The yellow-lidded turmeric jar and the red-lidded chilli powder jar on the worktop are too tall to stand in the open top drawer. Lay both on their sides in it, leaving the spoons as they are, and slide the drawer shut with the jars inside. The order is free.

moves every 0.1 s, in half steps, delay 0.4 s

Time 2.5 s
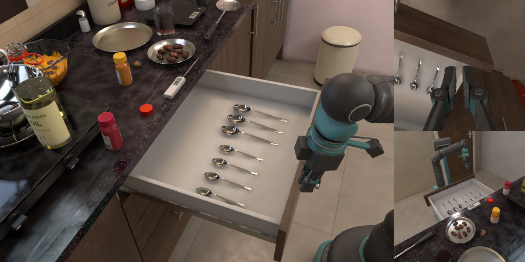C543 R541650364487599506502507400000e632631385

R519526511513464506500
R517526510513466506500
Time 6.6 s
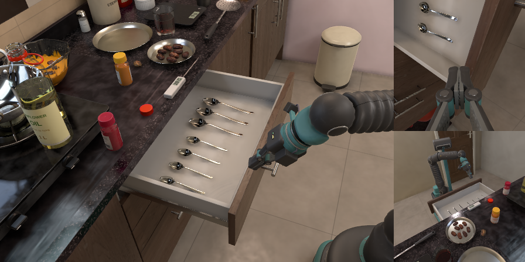C543 R517657387445580524582557497000e642632386

R438472515529476508540
R438474515529476508540
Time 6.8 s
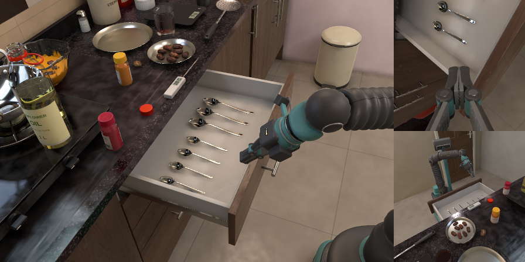C543 R511652388441576526580559510000e639632385

R436478514529476508540
R436480514531478508531
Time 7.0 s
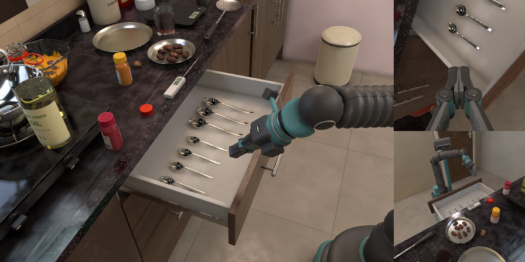C543 R505649389436572527577559523000e635631385

R435482515531480508500
R435482515531480508500
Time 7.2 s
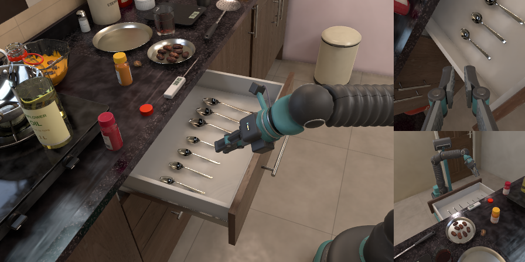C543 R498646391432568528573558536021e631631384

R434486517531480508500
R434486514531480508500
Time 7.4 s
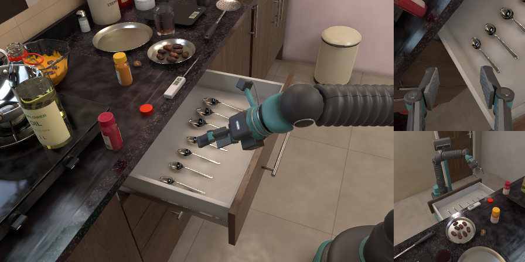C543 R492643392428563529568555549061e627631384

R434488517533482506500
R434490517533484506500
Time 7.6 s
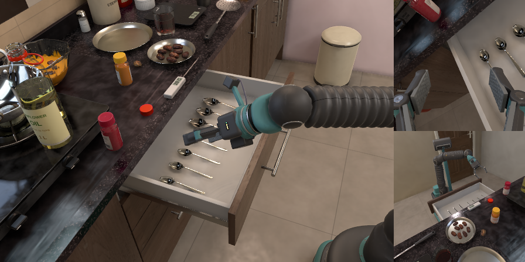C543 R485641394424558530562550560072e622632383

R434492517534484507500
R434494517534484507500
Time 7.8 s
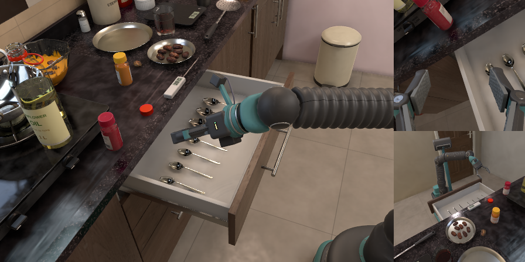C543 R478640395421552531556544570072e617632383

R436496518533486506500
R437498519531488508500
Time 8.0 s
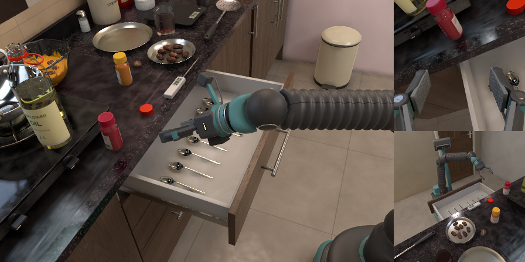C543 R471639397418547531551536578072e612633383

R440498519527490507500
R444500517524492505500
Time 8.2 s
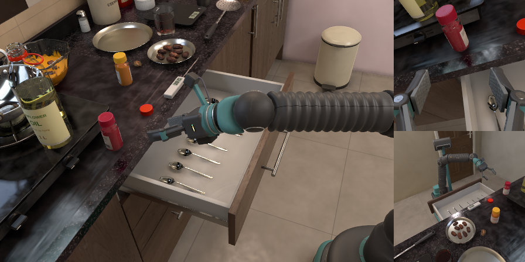C543 R463638399415542532545527585072e607634383

R452502515518494503500
R464502513510496503500
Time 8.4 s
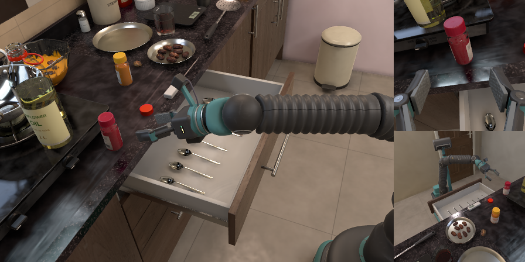C543 R456637401412536532540517590072e602635384

R476500510505498503500
R487500505
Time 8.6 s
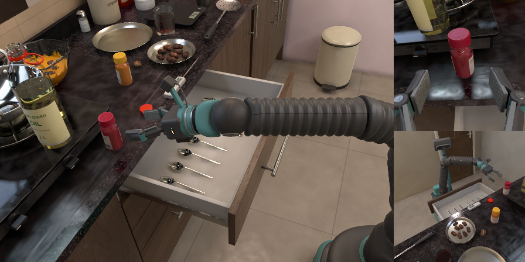C543 R450637403410531532536509593072e597637384

hold
hold
